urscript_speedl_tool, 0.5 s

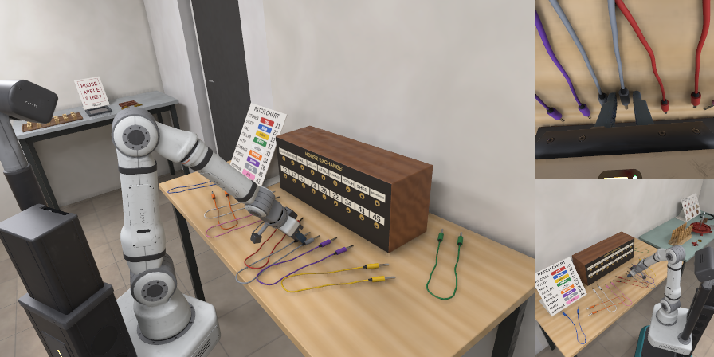R 28 666 952, 45 82 35, -60 -1 80, 24. Base. Camera 682, -5 43 90, 99 11 0

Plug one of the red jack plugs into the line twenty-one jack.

speedl(in_tool([0.000, 0.000, 0.001, 0.00, 0.00, 0.00]), a=5)
rq_move(255)
set_base([0.000, 0.000, 0.000])
